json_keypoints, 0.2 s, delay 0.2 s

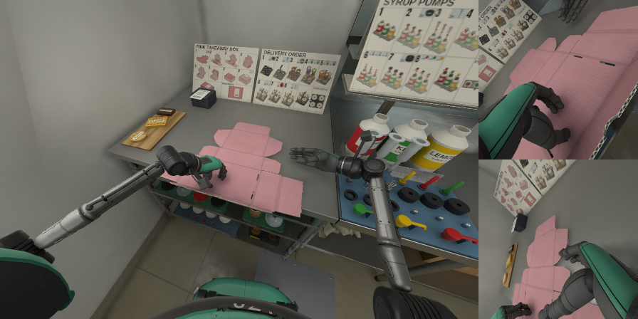R 548 -140 88, -3 100 -9, 89 -2 -46, 96, tips 15 -12 123, 21 106 124, 4 106 125, -13 107 122, -28 104 102. L 451 148 18, 3 -1 -100, -81 58 -3, 35, tips 15 -22 125, 24 -72 125, 6 -71 125, -10 -40 66, -21 -39 60. Base. Head 7 42. Camera 118 17 508, 67 9 -73, 12 -99 -1
{"right": {"points": [551.3, -259.3, 99.2, 496.1, -139.0, 114.7, 599.1, -140.8, 61.4], "thumb": [14.8, -11.9, 122.7], "index": [20.8, 106.2, 124.0], "middle": [3.7, 106.3, 125.4], "ring": [-12.6, 106.8, 121.6], "little": [-28.3, 104.5, 102.2]}, "left": {"points": [448.2, 149.0, 137.6, 429.2, 163.8, 16.9, 473.6, 132.0, 18.4], "thumb": [14.8, -21.8, 124.8], "index": [23.5, -71.7, 125.4], "middle": [6.2, -71.1, 125.3], "ring": [-9.9, -40.0, 65.9], "little": [-21.5, -39.1, 59.6]}, "base": [0.0, 0.0, 0.000], "head": [0.120, 0.733]}

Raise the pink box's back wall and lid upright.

{"right": {"points": [551.8, -259.1, 99.0, 496.6, -138.8, 114.5, 599.6, -140.6, 61.1], "thumb": [14.8, -12.1, 122.6], "index": [20.7, 106.2, 124.1], "middle": [3.8, 106.3, 124.8], "ring": [-12.5, 106.5, 121.5], "little": [-28.6, 104.5, 102.2]}, "left": {"points": [417.2, 156.0, 127.4, 425.8, 166.7, 4.8, 470.6, 133.6, 18.5], "thumb": [16.8, -20.8, 123.8], "index": [23.1, -73.1, 126.0], "middle": [6.2, -74.1, 125.3], "ring": [-10.5, -40.1, 65.6], "little": [-21.3, -39.1, 59.5]}}
